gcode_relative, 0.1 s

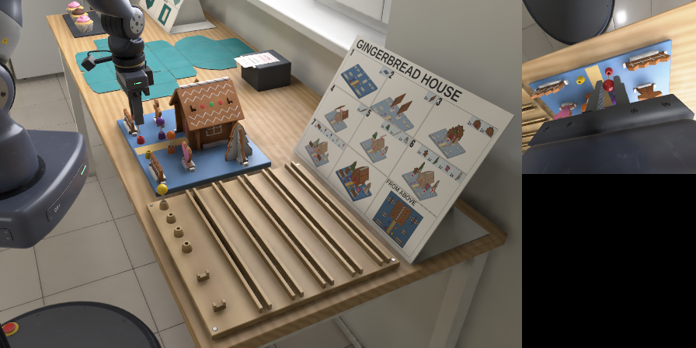R 218 317 71, 0 0 -100, -51 86 0, 19. Base. Camera 578 -691 620, -6 82 -57, 100 8 1

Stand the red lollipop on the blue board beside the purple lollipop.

G91 G1 X0.0 Y-0.4 Z-3.3 A0.0 B0.0 C0.0 S16.3
